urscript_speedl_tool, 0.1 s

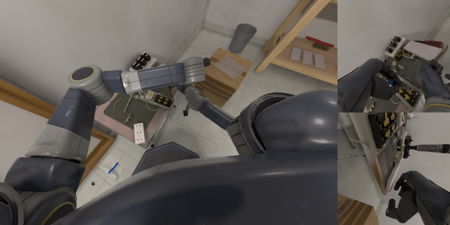R 114 561 456, 43 59 68, -85 0 53, 13, tips 18 27 106, 18 67 108, 7 44 74, -10 40 66, -21 39 59. L 9 449 373, -5 100 6, 58 8 -81, 4, tips 14 -37 124, 23 -54 125, 5 -58 126, -10 -43 56, -22 -42 51. Camera 1083, 0 90 44, 100 0 0

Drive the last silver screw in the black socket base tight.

speedl(in_tool([0.000, 0.000, 0.000, 0.00, 0.00, 0.00]), a=5) # right
rq_move(220) # right
set_thumb([0.000, 0.000, 0.000]) # right
set_index([0.000, 0.000, 0.000]) # right
set_middle([0.000, 0.000, 0.000]) # right
set_ring([0.000, 0.000, 0.000]) # right
set_little([0.000, 0.000, 0.000]) # right
speedl(in_tool([0.031, 0.027, 0.023, -0.05, -0.12, -1.04]), a=5) # left
rq_move(255) # left
set_thumb([0.000, 0.000, 0.000]) # left
set_index([0.000, 0.000, 0.000]) # left
set_middle([0.000, 0.000, 0.000]) # left
set_ring([0.000, 0.000, 0.000]) # left
set_little([0.000, 0.000, 0.000]) # left
